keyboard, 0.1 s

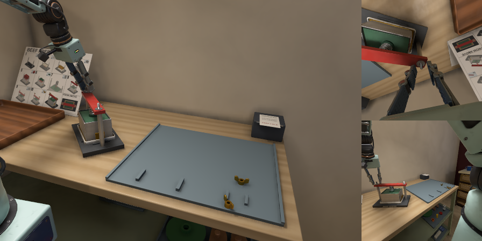R -357 259 887, 19 92 33, -87 0 49, 32. Base. Camera 440, 2 40 92, 100 -5 0

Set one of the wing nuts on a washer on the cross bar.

> r11 z6
